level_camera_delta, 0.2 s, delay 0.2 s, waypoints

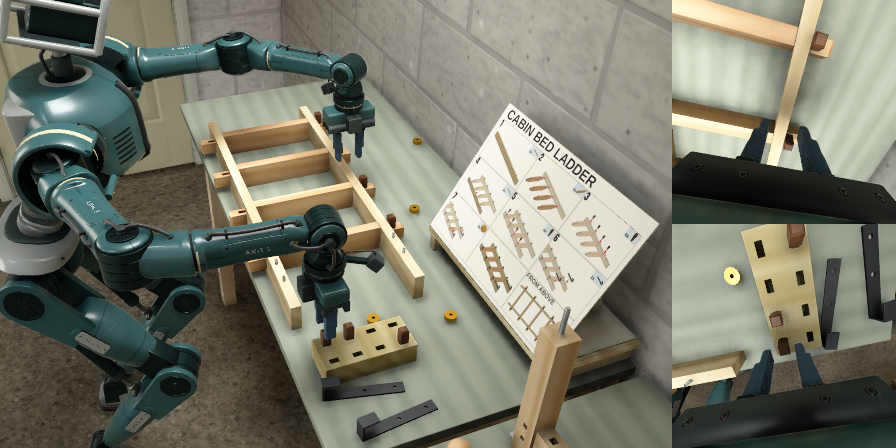R -17 874 865, 0 100 -1, 35 -1 -94, 31. L 29 853 1399, 0 100 0, 94 0 34, 39. Base. Camera 964, 0 60 80, 100 0 0

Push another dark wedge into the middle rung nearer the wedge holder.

R500517501500500500469 L500500500500501501500 B500500500
